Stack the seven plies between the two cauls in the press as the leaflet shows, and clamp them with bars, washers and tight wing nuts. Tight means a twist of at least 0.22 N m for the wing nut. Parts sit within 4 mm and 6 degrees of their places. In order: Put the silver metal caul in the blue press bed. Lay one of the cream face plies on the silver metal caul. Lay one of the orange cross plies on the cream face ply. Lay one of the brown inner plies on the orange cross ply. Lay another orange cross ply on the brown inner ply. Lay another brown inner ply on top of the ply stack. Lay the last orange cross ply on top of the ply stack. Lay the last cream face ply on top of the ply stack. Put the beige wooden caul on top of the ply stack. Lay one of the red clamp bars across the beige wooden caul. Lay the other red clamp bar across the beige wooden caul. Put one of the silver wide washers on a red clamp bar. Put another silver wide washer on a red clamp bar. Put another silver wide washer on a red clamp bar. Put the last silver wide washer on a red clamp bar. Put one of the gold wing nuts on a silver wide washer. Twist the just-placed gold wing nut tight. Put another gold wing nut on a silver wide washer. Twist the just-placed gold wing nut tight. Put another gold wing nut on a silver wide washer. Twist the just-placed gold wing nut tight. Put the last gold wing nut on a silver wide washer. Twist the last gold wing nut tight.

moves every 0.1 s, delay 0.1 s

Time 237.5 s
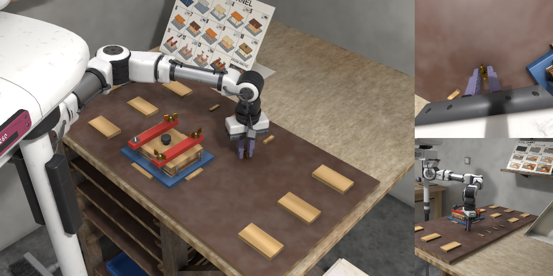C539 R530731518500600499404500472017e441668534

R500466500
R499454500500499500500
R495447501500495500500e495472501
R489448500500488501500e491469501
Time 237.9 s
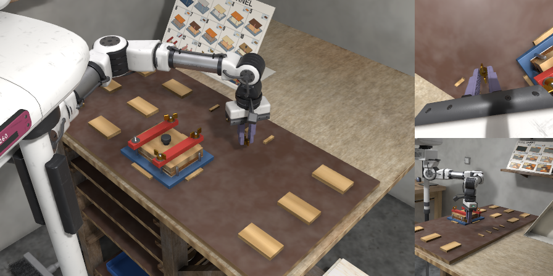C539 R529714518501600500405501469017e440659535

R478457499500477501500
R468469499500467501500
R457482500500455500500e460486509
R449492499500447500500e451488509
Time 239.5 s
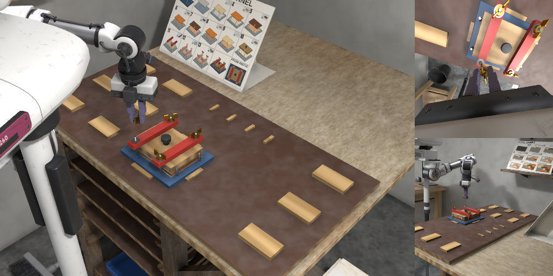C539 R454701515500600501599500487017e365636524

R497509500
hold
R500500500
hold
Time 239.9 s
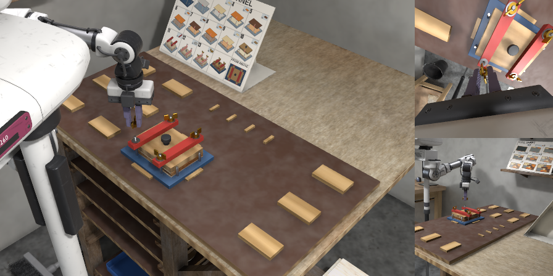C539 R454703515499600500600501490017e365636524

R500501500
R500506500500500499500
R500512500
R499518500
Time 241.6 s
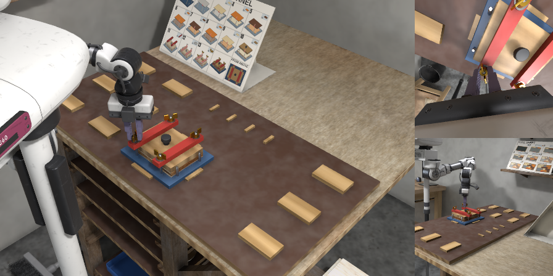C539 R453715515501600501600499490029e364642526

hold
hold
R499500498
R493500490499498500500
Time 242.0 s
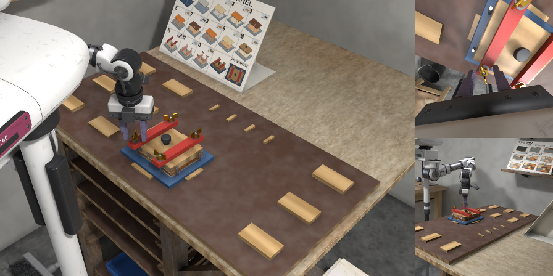C539 R453715515501600501600499490040e364642526

R486499482499496500500
R481499484499496501500
R479500492499496501500e481496486
R481501505499496500500e479498484
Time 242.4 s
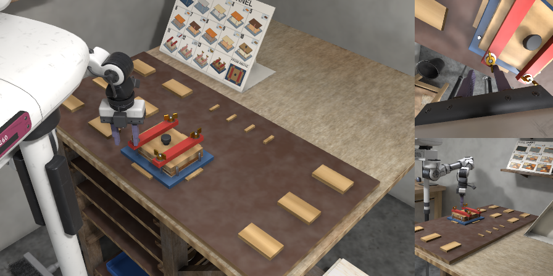C539 R446715509500600500600500496041e358641522

R483501515499496500500
R491500524500496501500
R500500527500495501500
R509500524500495500500
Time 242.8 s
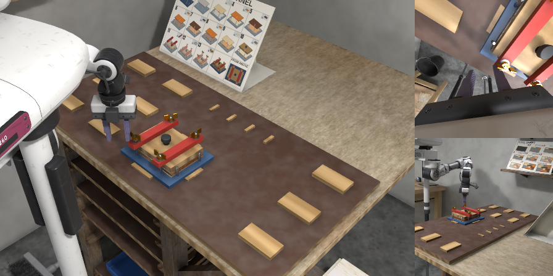C539 R442715516500600499600500501040e353642518

R516500516500495500500
R521500503501496500500
R521500492501496500500
R516500482500496500500e518492509
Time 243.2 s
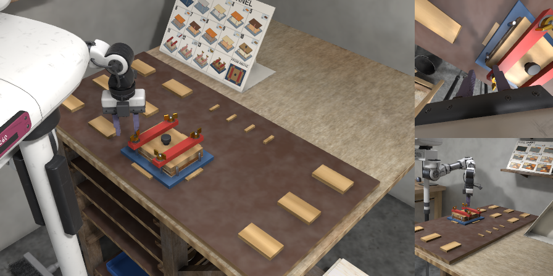C539 R449715520500600500600500508040e361642524

R510499475500496500500e513492506
R500499472500496500500e503495501
R491500474500496500500e494497496
R483501485500495500500e484497489
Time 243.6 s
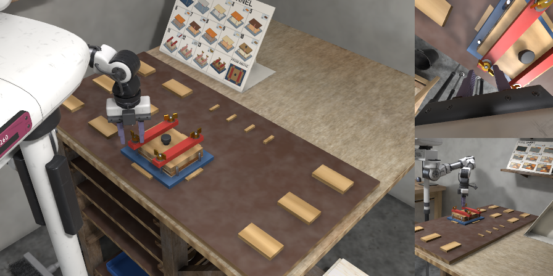C539 R451715511500600500599500514040e364640525

R479500496500495500500
R479500508499496500500
R483500518499496500500
R492500525500496500500
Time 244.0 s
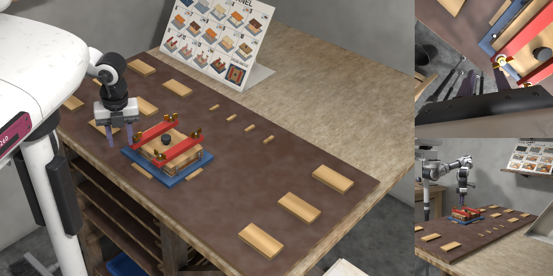C539 R443715511500600499598500521041e354640518

R501500526500496501500
R510500521500496501500
R517500512500495500500
R521500500501495500500
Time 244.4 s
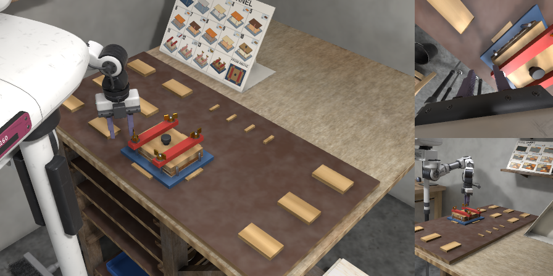C539 R446715520500600499596501527040e357641521

R522500490501496500500e523493514
R517500480500496500500
R509500473500496500500
R499500472500496499500
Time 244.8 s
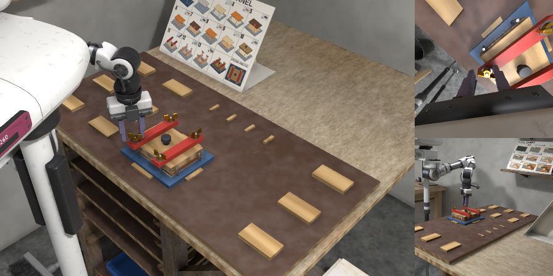C539 R452715513499600500595501533040e365638525

R490500478500496499500
R482500488499496500500
R478500499499496500500
R479500511500495500500e475499482
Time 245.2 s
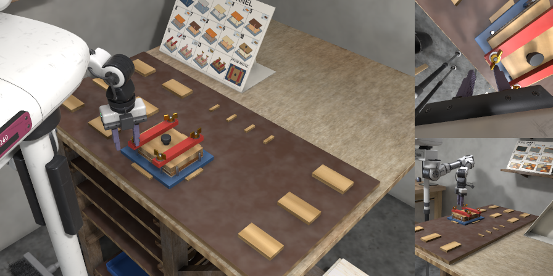C539 R446715507500600500592500538040e359638521

R483500520500495500500
R493500525500496501500
R502500525500496501500
R512500518500496500500
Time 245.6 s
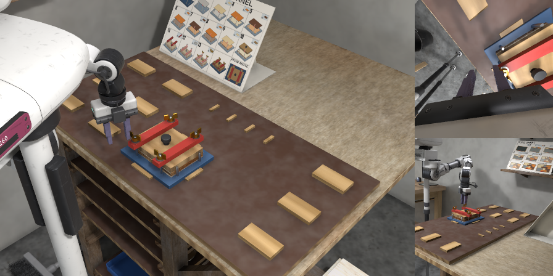C539 R442715515500600499590500543040e354638518

R519500509500495500500
R523500497501495500500
R522500487501496500500e525493514
R516500478500496500500
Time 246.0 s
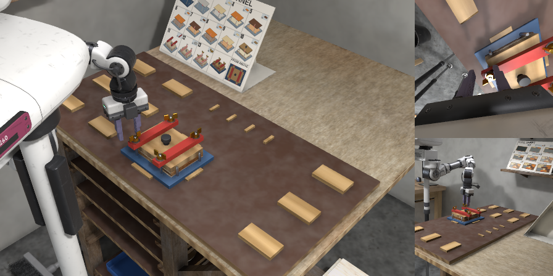C539 R451715516499600500587500550040e363638524

R508500473500496500500
R498500475500496499500
R488500481499496499500
R481500491499496500500
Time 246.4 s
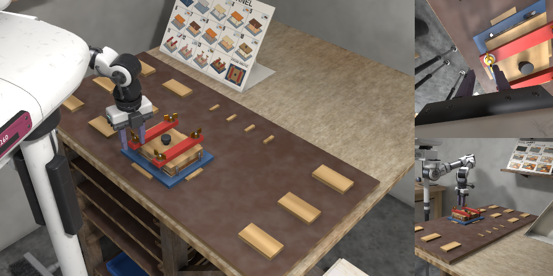C539 R451715507500600500584500555041e365636524

R477500501499496501500
R479500513500495500500
R484500521500495500500e479500485
R493500525500496500500e492498492
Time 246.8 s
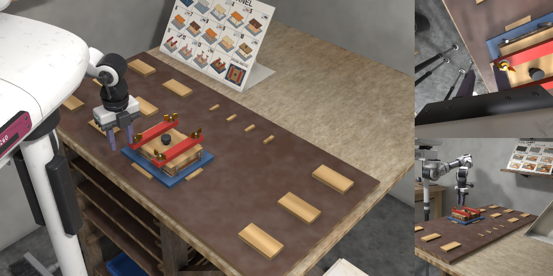C539 R444715509500600500580500560040e357637520

R504500523500496501500e503499503
R515500515500495501500
R521500507500495500500
R524500495500496500500
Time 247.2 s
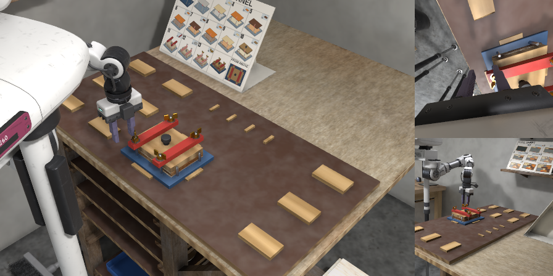C539 R446715517499600499576501565040e357637520

R523500485501496500500
R516500477501496500500
R508499478500496499494
R499495499500497499500e497495496
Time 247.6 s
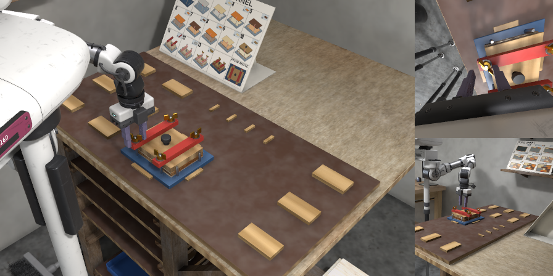C539 R454715509500600500572500570040e368635526

R495491521501499499500
R496492521
hold
R500500501
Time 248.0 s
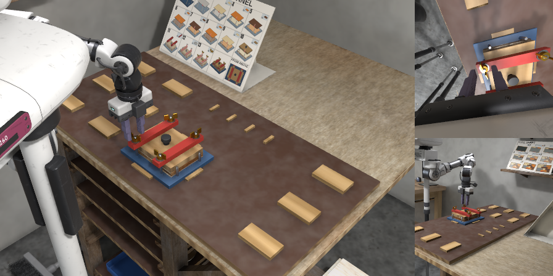C539 R453712515501600500571499570034e365634524

hold
hold
hold
R500500500500500500466
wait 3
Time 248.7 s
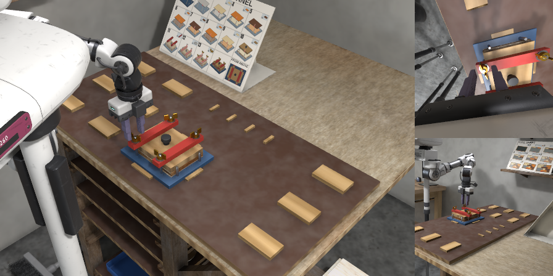C539 R453712515501600501571499570032e365634524

hold
hold
hold
hold
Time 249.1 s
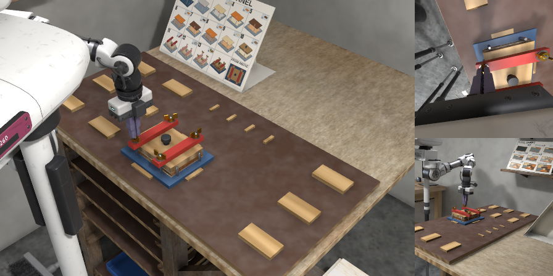C539 R453712515501600501571499570004e365634524

R500500500500512500500
R500501500500534500500
R500501500501551500500e498514504
R500501500501557500500
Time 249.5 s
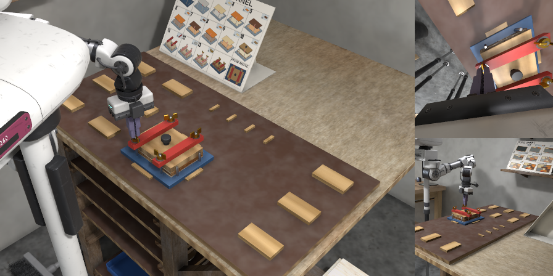C539 R453712516501600501594499535003e364638525

R500501500500558500500e498514504
R500501499500557500500
R500501499500545500500
R499501499500523500500
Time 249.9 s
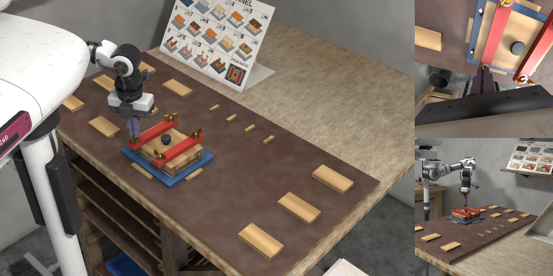C539 R453712516501600501594499466003e364643526

hold
hold
R499501500500524500500e500503500
R499501499500547500500
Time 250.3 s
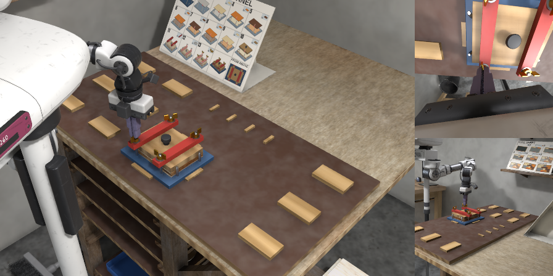C539 R453712516501600500583499445003e363645526

R499501499500558500500e499511502
R499501500501555500500
R499501500501536500500
hold
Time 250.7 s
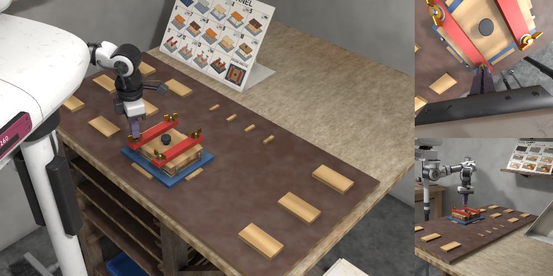C539 R453712515501600500528500404003e363650527

R499501500500503500500
hold
R498501500500504500500
R498501500500524500500
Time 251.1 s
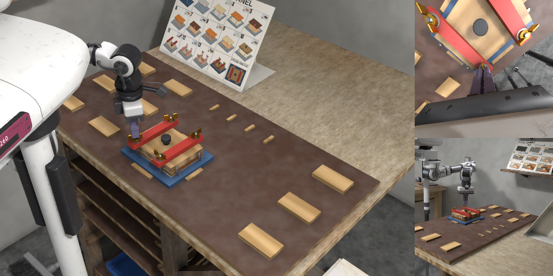C539 R453712515501600500524500403004e363650527

R499501500500545500500e501510502
R499501500500557500500
R499501500501555500500e499508501
R499501501501536500500
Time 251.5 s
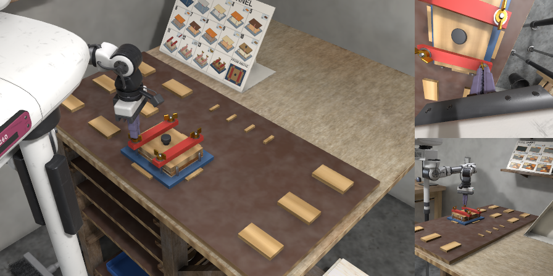C539 R453712515501600500463500407004e363654528

R499501501500515500500
hold
hold
R499501501501524500500
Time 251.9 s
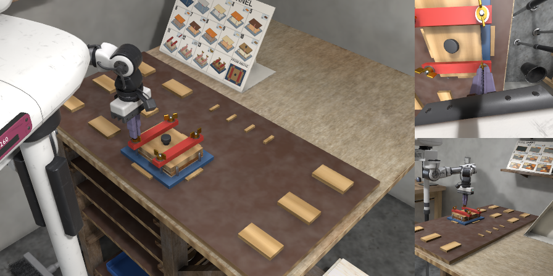C539 R453712515501600500445500417004e363655528

R499501501501547500500e499507501
R499501501501558500500
R499501501501555500500
R499501501501536500500
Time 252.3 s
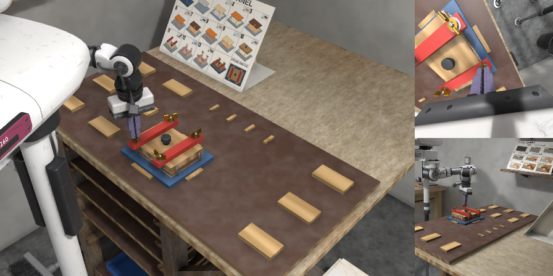C539 R453712515501600500404501473005e364659529

R499501501500515500500
hold
hold
R499501501501522501500e501499501
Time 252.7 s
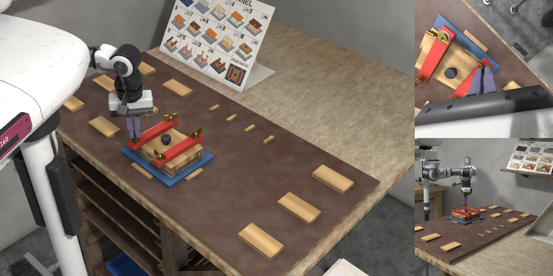C539 R453712515501600500401501485006e363660529

R500501501501542501500
R500501501501551500500e501506501
R500501501500549500500
R500501501500532500500
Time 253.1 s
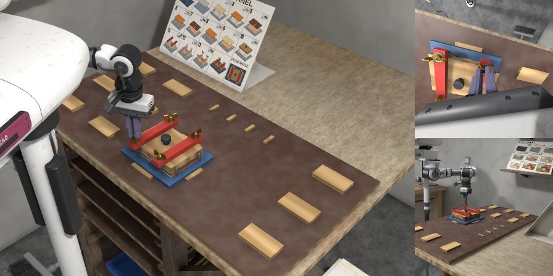C539 R453712515500600500407500538010e364661529

R500501500500514500500
hold
hold
R500501500500515500500
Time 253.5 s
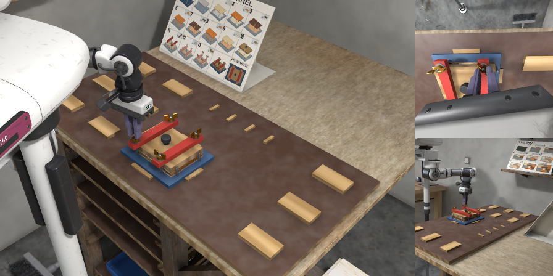C539 R453712515500600500416500554014e364663529

R500501500500526500500e499500500
R500501500500521500500
hold
R500500499500505500500
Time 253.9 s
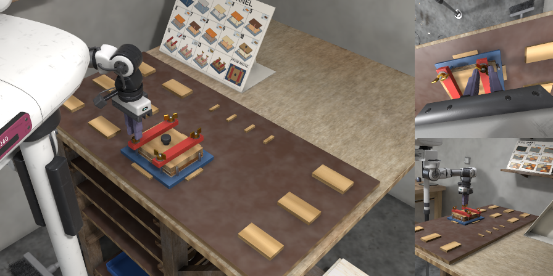C539 R453713516500600500429500570021e364663529

hold
R500500499500505500520
hold
hold
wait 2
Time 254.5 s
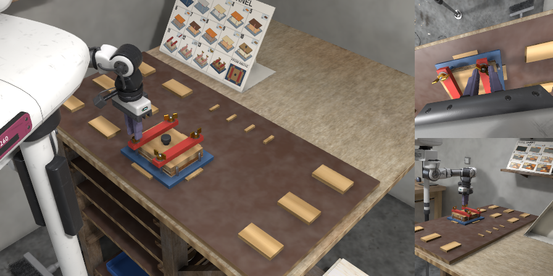C539 R453713515500600500430500572034e364663529

hold
R500499501
R500493501
R500485500501500500539
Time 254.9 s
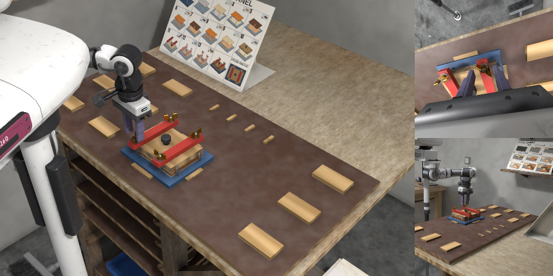C539 R453712515500600500432500573041e364662529

R500472500
R500460500
R499454501e500465496
R500455501e499457493
